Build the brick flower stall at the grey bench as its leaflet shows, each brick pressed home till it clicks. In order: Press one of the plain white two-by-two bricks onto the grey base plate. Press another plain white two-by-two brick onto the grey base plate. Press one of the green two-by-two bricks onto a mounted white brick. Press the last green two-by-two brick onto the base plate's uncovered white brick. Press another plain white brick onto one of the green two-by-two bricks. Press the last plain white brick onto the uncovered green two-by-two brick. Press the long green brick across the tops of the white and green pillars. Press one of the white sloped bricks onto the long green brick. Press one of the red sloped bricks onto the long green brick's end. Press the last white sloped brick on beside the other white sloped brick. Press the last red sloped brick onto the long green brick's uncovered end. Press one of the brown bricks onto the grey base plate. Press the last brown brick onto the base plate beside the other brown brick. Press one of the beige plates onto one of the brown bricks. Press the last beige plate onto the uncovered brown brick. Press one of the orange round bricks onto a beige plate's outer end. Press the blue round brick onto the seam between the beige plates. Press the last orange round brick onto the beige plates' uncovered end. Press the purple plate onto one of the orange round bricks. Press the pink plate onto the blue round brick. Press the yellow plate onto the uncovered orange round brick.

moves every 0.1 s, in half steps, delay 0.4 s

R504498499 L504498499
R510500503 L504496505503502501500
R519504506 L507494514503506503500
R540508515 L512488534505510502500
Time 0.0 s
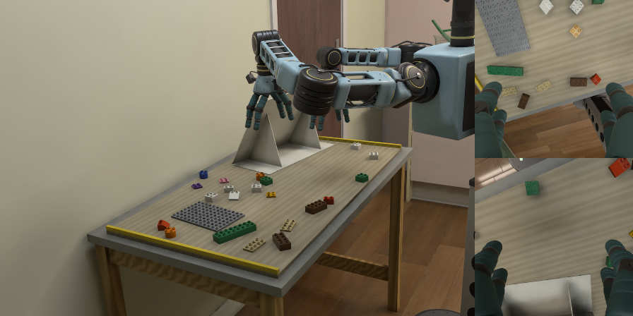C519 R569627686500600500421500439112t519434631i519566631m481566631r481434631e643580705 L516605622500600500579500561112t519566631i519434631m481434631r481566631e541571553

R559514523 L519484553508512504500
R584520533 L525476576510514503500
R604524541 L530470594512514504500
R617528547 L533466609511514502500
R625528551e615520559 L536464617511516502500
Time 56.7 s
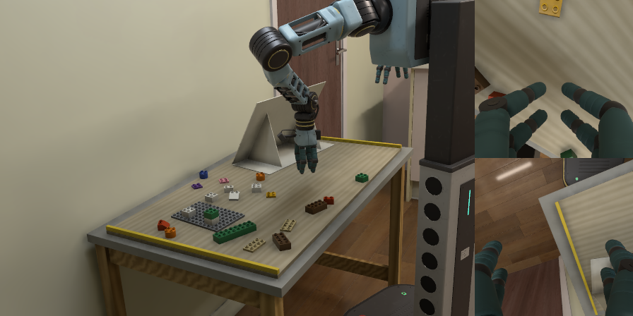C519 R643609768500600500421500439112t519434631i519566631m481566631r481434631e717541756 L548656660500600500485500599016t519516631i519484631m481484631r481516631e518552607

L628500541502466499500e534574600
L625502540500468500500
L616508539500468500500
L601514534502468499500
L576520523502468499500
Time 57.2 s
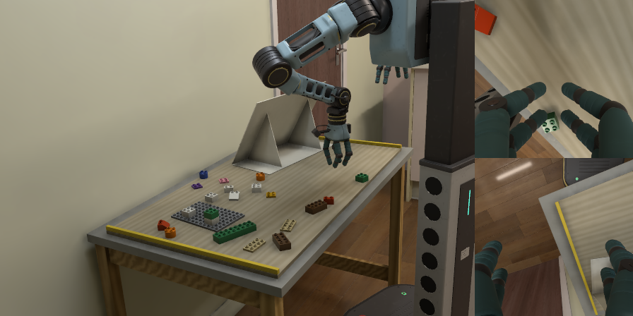C519 R643609769500600500421500439112t519434631i519566631m481566631r481434631e717541756 L575656669500600500461500592016t519516631i519484631m481484631r481516631e519567625

L545526513501472497500
L521524505501480497500
L506516500
L501506497500496500500
L499502498500498500500
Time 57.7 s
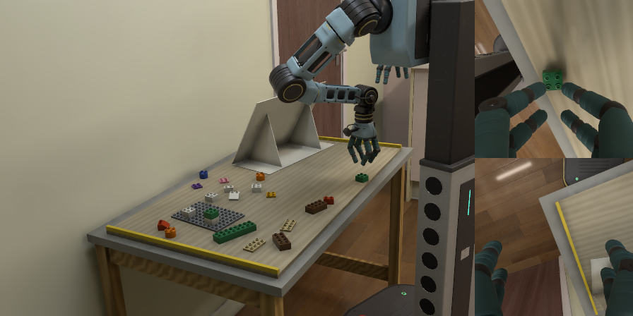C519 R643609769500600500421500439112t519434631i519566631m481566631r481434631e717541756 L597659677500600500440500580016t519516631i519484631m481484631r481516631e531583642

L499500498
hold
hold
L499508498
L498518501
L498526501503498501500
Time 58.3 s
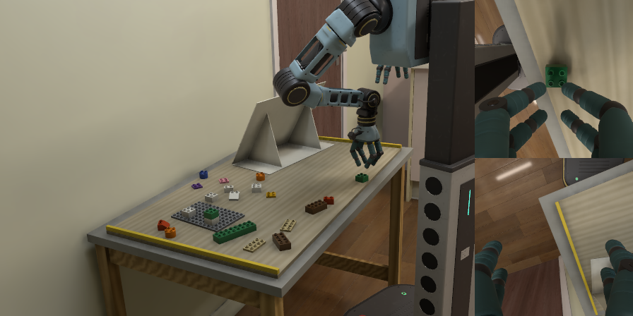C519 R643609769500600500421500439112t519434631i519566631m481566631r481434631e717541756 L598662678500600499435501576016t519516631i519484631m481484631r481516631e534585642

L496528501
L498528501
L500524500t500496500i500505500m500505500r500496500
L499518498
L499510498t500496500i500505500m500505500r500496500
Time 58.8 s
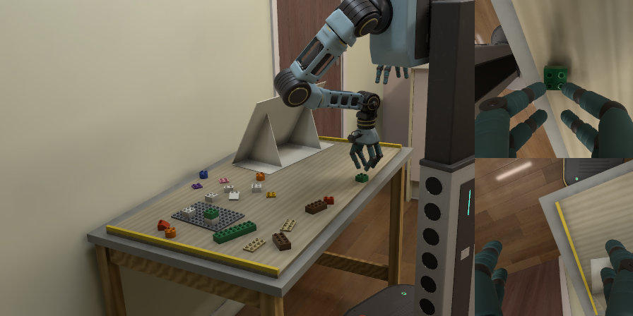C519 R643609769500600500421500439112t519434631i519566631m481566631r481434631e717541756 L598665678500600500434500575016t519516631i519484631m481484631r481516631e535586642

L499506498t500496500i500504500r500496500
Lt500496498i500507497m500507497r500494497
Lt500490496i500516493m500515493r500485494
L499500498t500487494i500520490m500519490r500482491
L499490498t500488495i500519491m500514493r500486494
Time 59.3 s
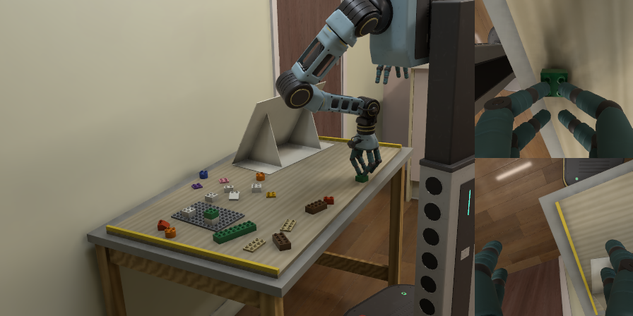C519 R643609769500600500421500439112t519434631i519566631m481566631r481434631e717541756 L598669678500600500434500575007t519512631i519488631m481489631r481512631e536587642

L499480498r500488494e491490505
L491462499i500518491m500512494
L479452501500498500500t500489496i500517492r500489495
L452450502500496500500m500511495
L425458506500494500500t500490496r500490495
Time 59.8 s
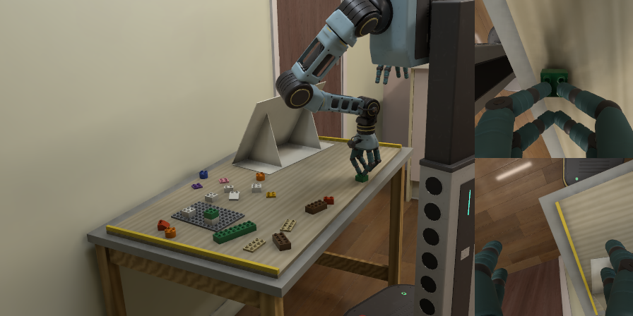C519 R643609769500600500421500439112t519434631i519566631m481566631r481434631e717541756 L598669678500600500434499575005t518511630i519489631m481495629r481506629e536587642

L401472508500494500500i500516493m500510495
L387486511500494500500t500491496i500515494m500509496r500492496
L379494512500494500500t500492496i500514494m500508496
L377498513500494500500t500492497i500513495r500493497
L379498512500494500500m500507497
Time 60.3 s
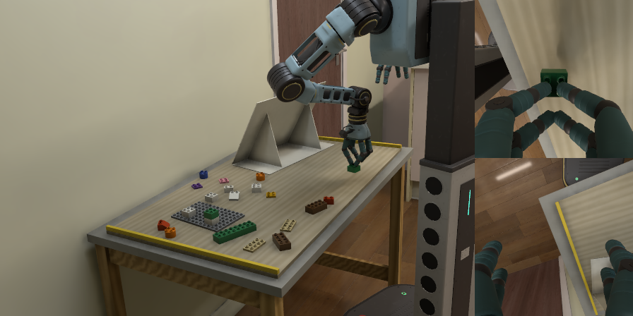C519 R643609769500600500421500439112t519434631i519566631m481566631r481434631e717541756 L589659679500600501432499573005t518511631i519489631m481495629r481506629e530581639

L383498511501494502500
L395498510501494502500t500493497i500512495r500494497e482462479
L414500508i500511495m500506497
L436500506500494500500r500495498
L455498504t500494497i500510495m500505497
